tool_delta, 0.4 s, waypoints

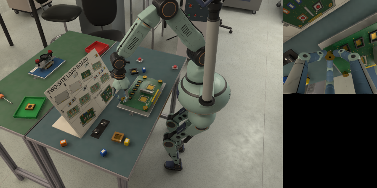R -99 925 949, 7 99 -8, 99 -5 14, 19, tips 0 -17 145, 15 9 146, -16 9 146. Base. Camera 987, 0 68 73, 100 -1 0

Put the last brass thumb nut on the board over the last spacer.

R501500509500500500485t500515492i480491489m520488488
